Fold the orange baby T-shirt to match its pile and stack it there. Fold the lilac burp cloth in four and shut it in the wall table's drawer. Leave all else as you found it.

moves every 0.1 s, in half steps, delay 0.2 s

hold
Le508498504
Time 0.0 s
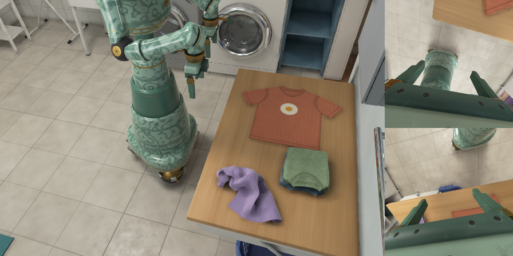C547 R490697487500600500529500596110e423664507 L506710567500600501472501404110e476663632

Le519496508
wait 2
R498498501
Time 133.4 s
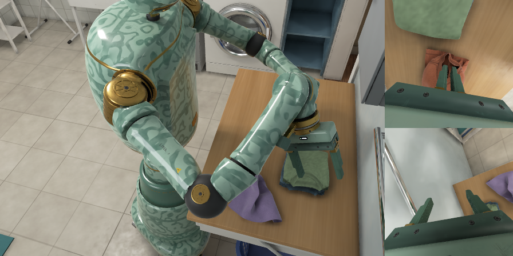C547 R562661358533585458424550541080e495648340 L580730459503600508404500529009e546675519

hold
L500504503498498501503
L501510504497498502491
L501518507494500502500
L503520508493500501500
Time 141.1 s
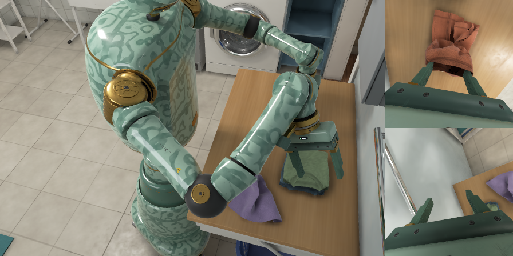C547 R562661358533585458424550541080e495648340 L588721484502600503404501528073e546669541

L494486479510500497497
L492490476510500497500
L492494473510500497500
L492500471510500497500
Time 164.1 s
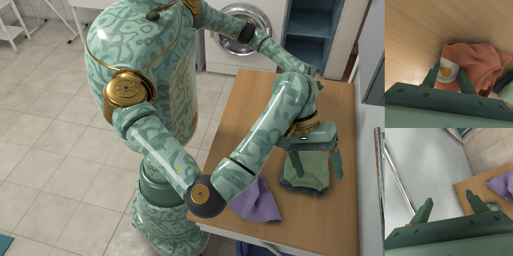C547 R562661358533585458424550541080e495648340 L587743484500600491501491400045e540676543

L498508501480500500500
L498508501479500499493
L500506497483500501500
L499504496487500500490
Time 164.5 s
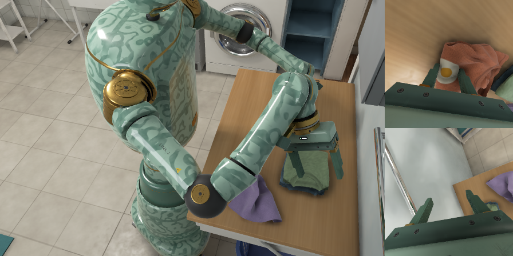C547 R562661358533585458424550541080e495648340 L587744484500598479501479402045e537677547

L499502493490500500500
L499502493492500499490
L498504494490500500500
L499504496490500500490
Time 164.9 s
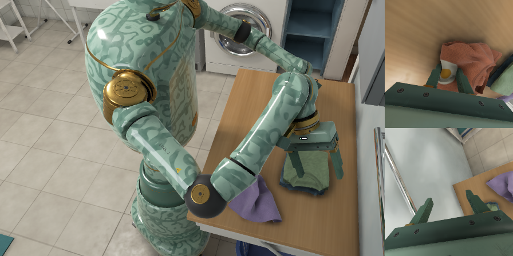C547 R562661358533585458424550541080e495648340 L587744483500595470501470405029e535678549

L499504493488500501490
L497504492487500500493
L498504491487500500500
L499504493490500500492
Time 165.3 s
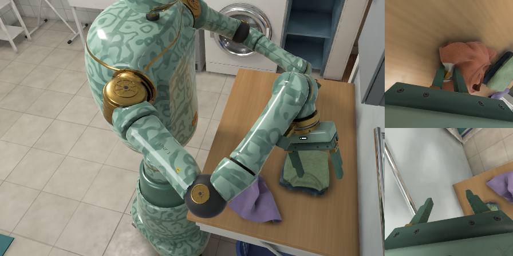C547 R562661358533585458424550541080e495648340 L587744482500592462501462408017e534679550

L498504494493500501500
L498504497496500501493
L499504498497500500493
L497506500500500500494
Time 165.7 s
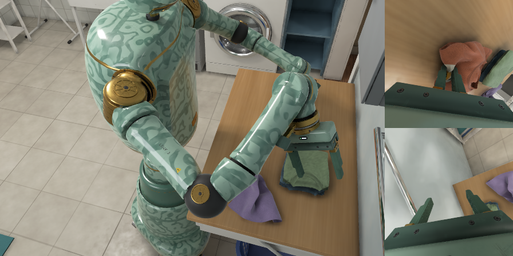C547 R562661358533585458424550541080e495648340 L587744480500590455501455411012e533680550

L497506500500500500494
L497506500500500500494
hold
hold
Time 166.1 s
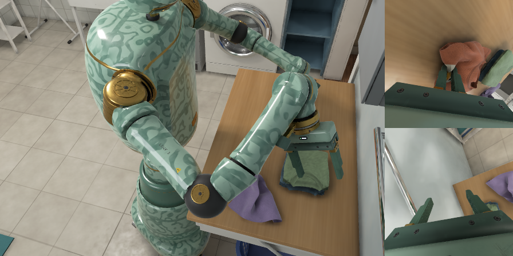C547 R562661358533585458424550541080e495648340 L587744480500589454501454411011e532680551

L498494501496500501500
L500484503490502500500
L500478503487502500500
L500474503484502499500
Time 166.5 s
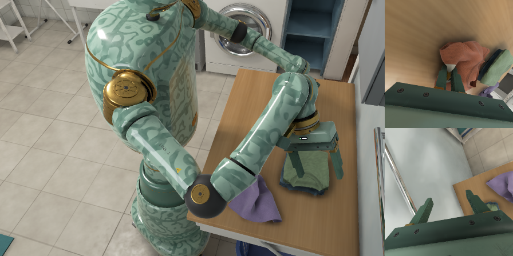C547 R562661358533585458424550541080e495648340 L587742481500587451501451413010e532680552

L501470502483500501500
L503466500483500501500
L503464500482502499500
L500462500480504500500
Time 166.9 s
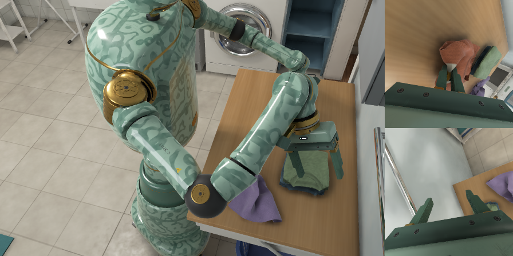C547 R562661358533585458424550541080e495648340 L587736481500581442500442419010e530679555

L500458497480506500500
L503456490481506502500
L503454485481506502500
L504452482481508502500
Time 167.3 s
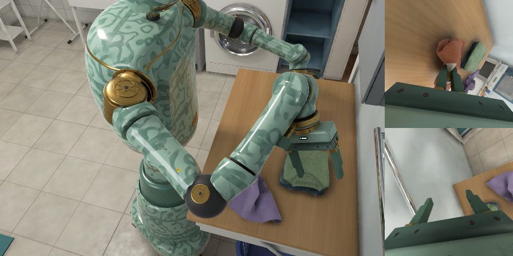C547 R562661358533585458424550541080e495648340 L588728480497573431498431427010e529678557

L504452479481508502500
L504454476481508502500
L505456474483508501500
L504460472483508501500
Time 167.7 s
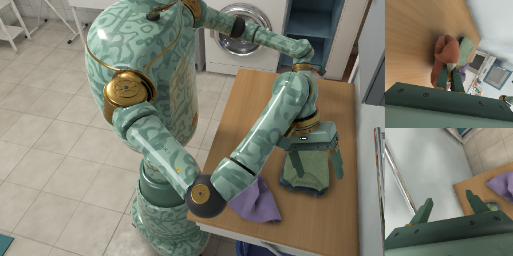C547 R562661358533585458424550541080e495648340 L589718476492563423495422437010e531677556

L504462472486508501500
L504466472488508501500
L505468471493508501500
L504474469494508502500
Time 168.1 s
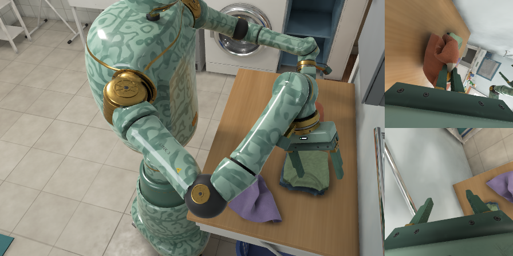C547 R562661358533585458424550541080e495648340 L590710470487555417492416446010e534677552

L505476471493508501500
L504480472493508501500
L503482475494506502500
L503482475496506501500
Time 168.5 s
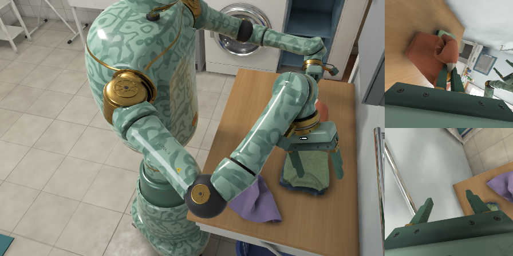C547 R562661358533585458424550541080e495648340 L591705464482551416490414450010e538677546

L503484475496504501500
L503488478496504501500
L502492486
L499496496
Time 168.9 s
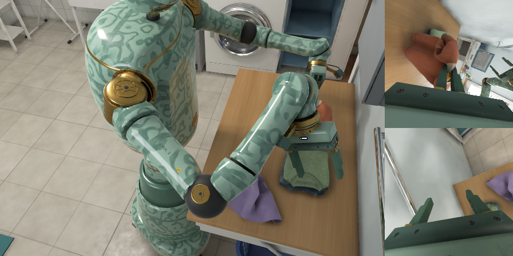C547 R562661358533585458424550541080e495648340 L592702459478548415489412453010e541676541

L498498501499500498500
hold
hold
hold
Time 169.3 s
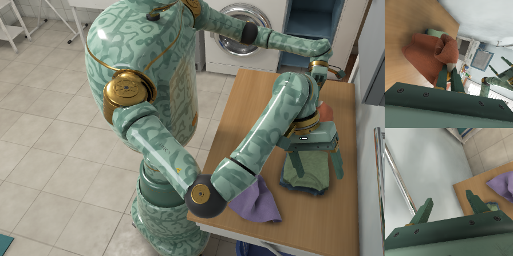C547 R562661358533585458424550541080e495648340 L592702458478548415488412454010e541676541

hold
hold
hold
hold
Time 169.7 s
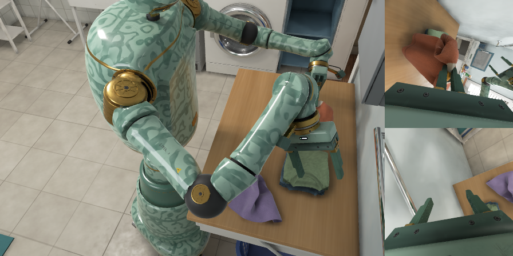C547 R562661358533585458424550541080e495648340 L592702458478548415488412454010e541676541

hold
hold
hold
hold
L499496498
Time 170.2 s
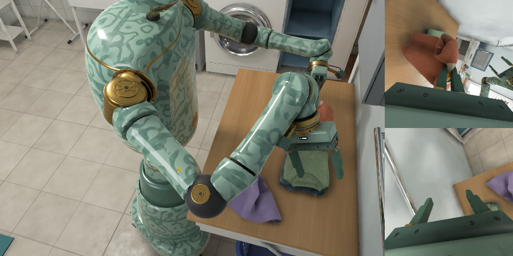C547 R562661358533585458424550541080e495648340 L592702458478548415488412454010e541676541

L501486494
L501476489
L501468484498498501500
L499468483
L498468481499498498500
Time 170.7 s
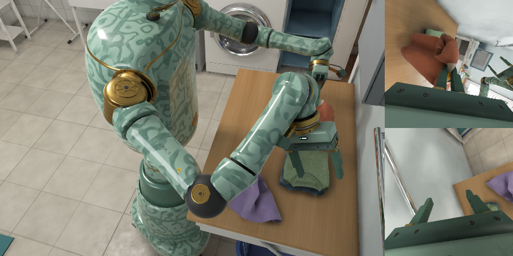C547 R562661358533585458424550541080e495648340 L592699457478548415488412454010e542675540

L497470480499498498500
L496474475497498500500
L496482472497498500500
L495488468
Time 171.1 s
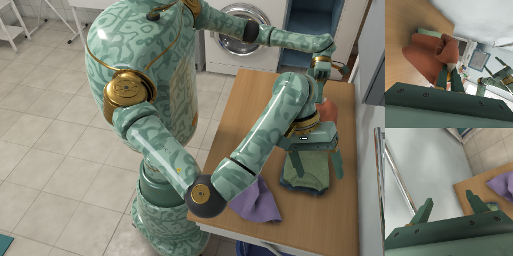C547 R562661358533585458424550541080e495648340 L592692452480547414489412454010e543673539

L492492463
L490494457
L489494453
L487494447
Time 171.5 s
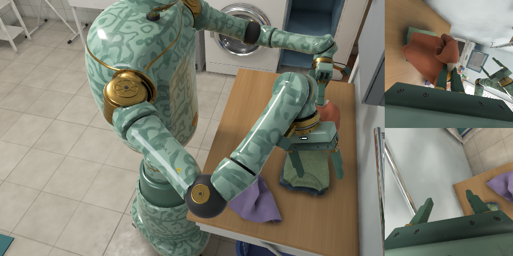C547 R562661358533585458424550541080e495648340 L591691445480547414490412455010e544674535

L486496443
L485498441
L483496439
L485496441
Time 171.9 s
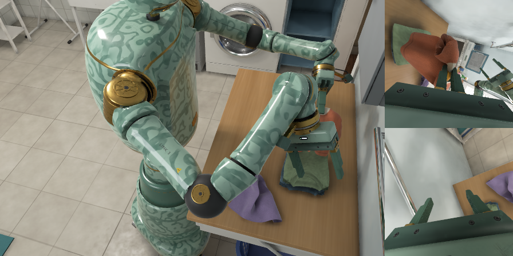C547 R562661358533585458424550541080e495648340 L588690434480547414489411455010e546674528

L484498444
L484500447
L485500451
L484500454
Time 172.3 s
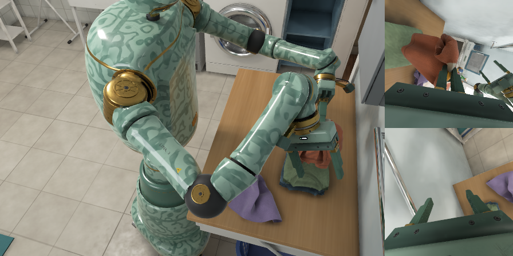C547 R562661358533585458424550541080e495648340 L585690421480547414490411455010e547674520

L486502455
L487504457
L488506461
L487506464
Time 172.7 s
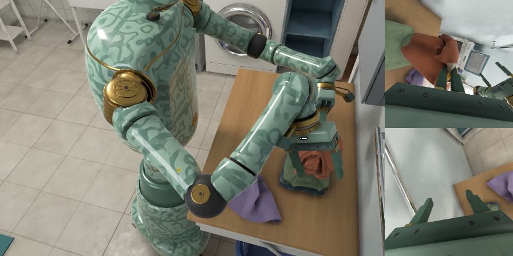C547 R562661358533585458424550541080e495648340 L582690411480547414490412455010e547675513

L487506467
L488504469
L491504472
L492504473
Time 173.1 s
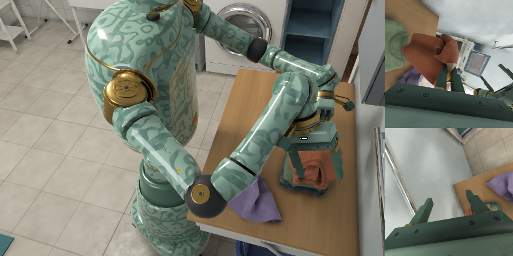C547 R562661358533585458424550541080e495648340 L580692404480547414490412455010e546675507

L492504476
L493502485
hold
hold
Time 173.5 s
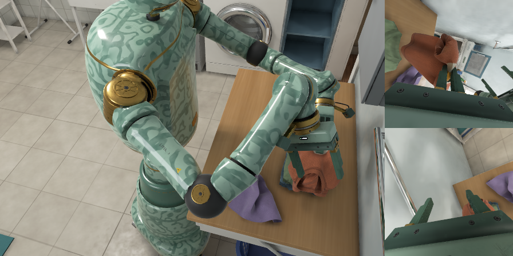C547 R562661358533585458424550541080e495648340 L578693398480547414490411455010e546675503

hold
hold
hold
hold
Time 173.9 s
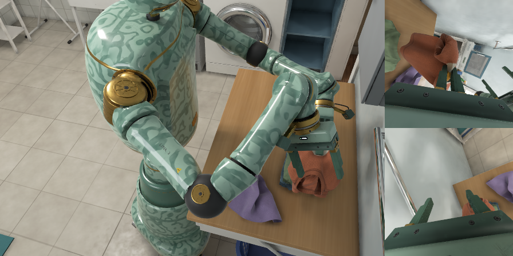C547 R562661358533585458424550541080e495648340 L578693398481547414490412455010e546675503

hold
hold
L492504503
L488510507
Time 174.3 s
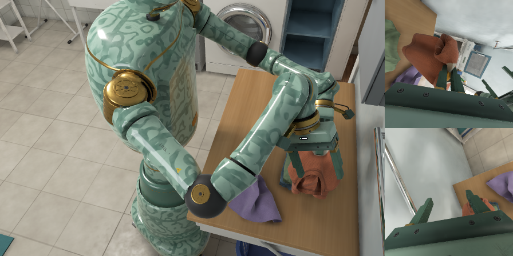C547 R562661358533585458424550541080e495648340 L578693398480547414490412455010e546675503

L483514508
L486514508500500500500
L489514509
L493514511
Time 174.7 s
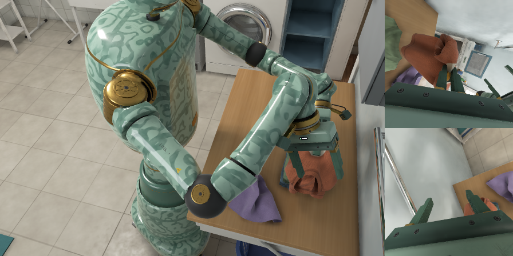C547 R562661358533585458424550541080e495648340 L576696399481547414490412455010e544677505

L498514514
L505512516500500500500
L510514523
L512514529
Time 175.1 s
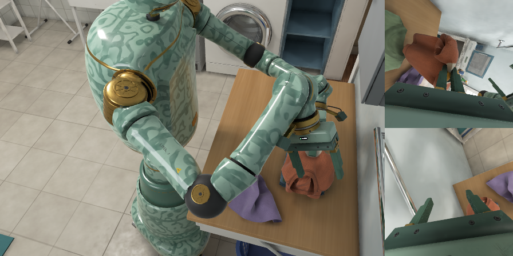C547 R562661358533585458424550541080e495648340 L575699402481547414490412454010e544679507

L512516531
L512514529
L512516529
L511516527
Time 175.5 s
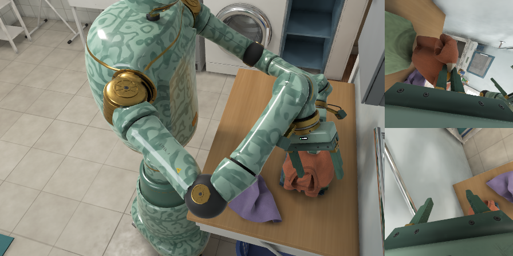C547 R562661358533585458424550541080e495648340 L578702407481547414490412454010e543680511

L510516525
L510514523
L509512521
L508512519
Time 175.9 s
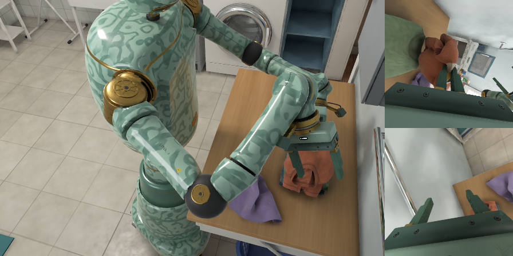C547 R562661358533585458424550541080e495648340 L580706413481547414490412454010e542681514

L506512518
L504512515
L505510514
L504508512
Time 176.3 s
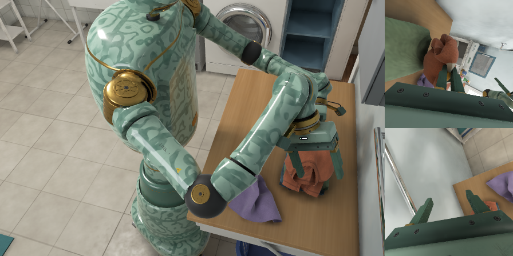C547 R562661358533585458424550541080e495648340 L582708417481547414490412454010e542682516

L502504509
L500500503500498500500
L500498500
hold
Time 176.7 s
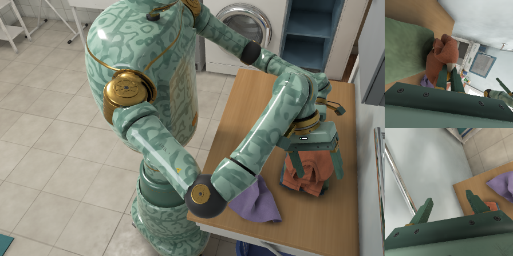C547 R562661358533585458424550541080e495648340 L583710419481547414490412454010e541683516

hold
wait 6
L498500501
L502504506
L503508510
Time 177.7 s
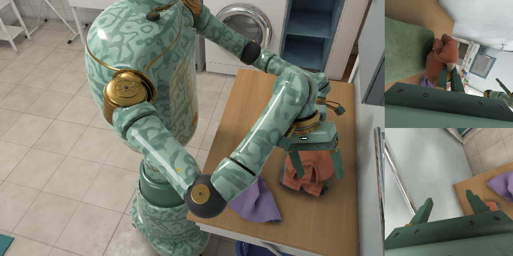C547 R562661358533585458424550541080e495648340 L583710419481547414490412454010e541683516

L505510514
L505510514
L505512516
L505516516
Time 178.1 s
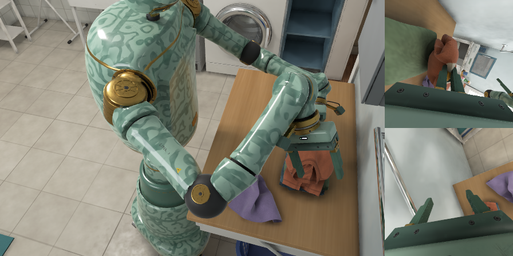C547 R562661358533585458424550541080e495648340 L584712421481547414490412454010e541683517

L506518518500502500500
L506518518502502499500
L509520518
L510524520
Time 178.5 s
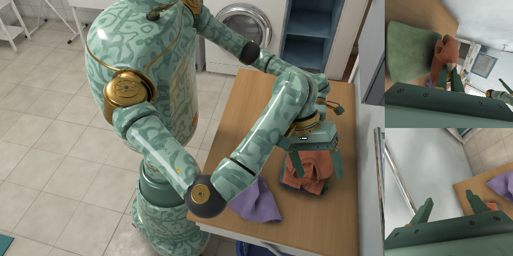C547 R562661358533585458424550541080e495648340 L585716425481547414490412454010e541684518

L509524521
L508524519503500500500
L508526519
L509524518503500498500
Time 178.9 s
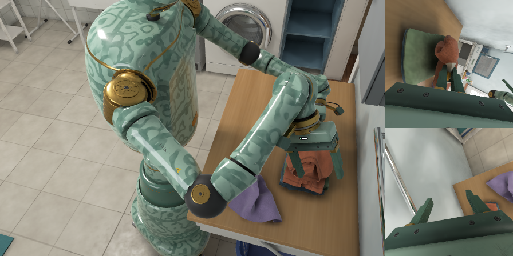C547 R562661358533585458424550541080e495648340 L588721429481548415490412453010e540684518

L509524518503500498500
L507524515504500499500
L504522512
L506520511504500499500
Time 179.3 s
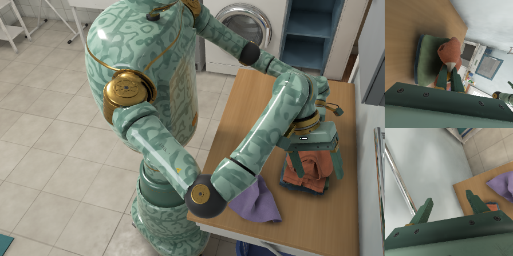C547 R562661358533585458424550541080e495648340 L589726432481550416489414451010e540684517

L505518509
L502518506503500498500
L501518504504500499500
L501514504504500499500
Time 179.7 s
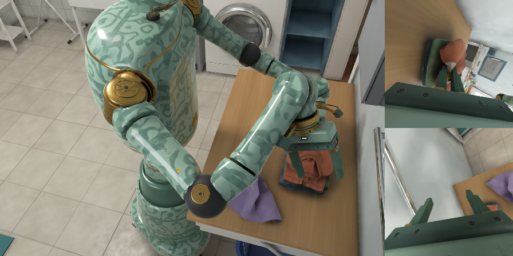C547 R562661358533585458424550541080e495648340 L590731434481552417488415449010e540684516

L501508504
L500504503
hold
hold
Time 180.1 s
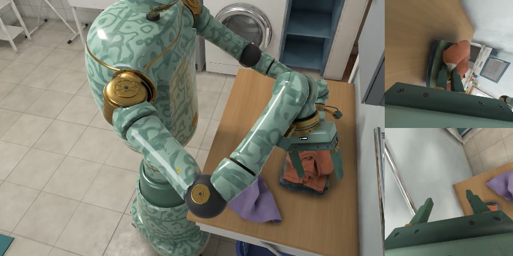C547 R562661358533585458424550541080e495648340 L591733435481554418488416447010e540684515

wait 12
L499496498500500500510
L499494496500500500515
L499494496
L499494496500500500508
